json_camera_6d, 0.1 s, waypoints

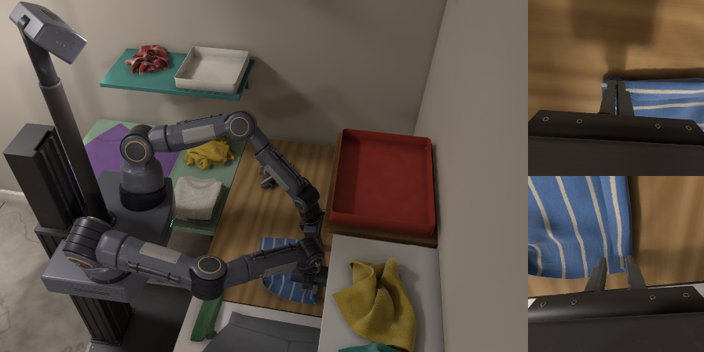R 145 362 1577, 6 65 76, 98 12 -18, 27. L 193 233 1725, 26 73 64, -22 69 -69, 2. Base. Camera 2154, -2 -71 -70
{"right": {"position": [0.145, 0.362, 1.577], "rotation": [0.212, -0.754, 0.622, 0.975, 0.124, -0.182], "gripper": 0.027}, "left": {"position": [0.193, 0.233, 1.725], "rotation": [0.940, -0.033, -0.339, -0.224, 0.687, -0.691], "gripper": 0.002}, "base": [0.000, 0.000, 0.000]}

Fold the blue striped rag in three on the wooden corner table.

{"right": {"position": [0.145, 0.362, 1.576], "rotation": [0.212, -0.750, 0.627, 0.975, 0.116, -0.190], "gripper": 0.024}, "left": {"position": [0.193, 0.233, 1.724], "rotation": [0.938, -0.029, -0.344, -0.231, 0.689, -0.687], "gripper": 0.004}, "base": [0.000, 0.000, 0.000]}
